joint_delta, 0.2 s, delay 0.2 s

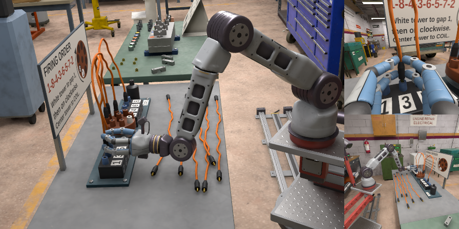R joints 31 48 111 39 -76 80, 849 -496 120, 37 -93 5, -93 -37 -5, 4, tips 18 -11 147, 18 8 147, -18 13 146, -18 -14 146. Torso joints 307. Base. Camera 1684 408 773, -72 -54 -43, -57 82 -8

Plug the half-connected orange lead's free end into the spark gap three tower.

R499525495498486512496t500526486i500465477m500467481r500533481 B500500500
